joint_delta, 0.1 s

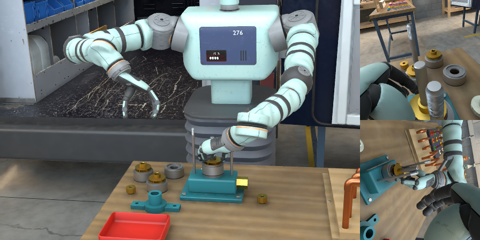R joints 65 66 -48 97 123 -69 -45, 535 -191 235, 42 4 -91, -8 100 1, 63, tips 13 1 104, 18 77 105, 3 77 105. L joints 72 14 -45 33 139 -106 -10, 507 -2 100, -58 -10 -81, -18 98 1, 25, tips 11 -13 104, 13 -64 105, 5 -38 52. Torso joints 301. Base. Camera 1831 192 673, -93 -19 -32, -19 98 -4

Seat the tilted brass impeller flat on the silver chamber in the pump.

R492511480538425560606507t500497500i500504500m500504500 L500497502495500501494487i500500500m500500500 B500500500
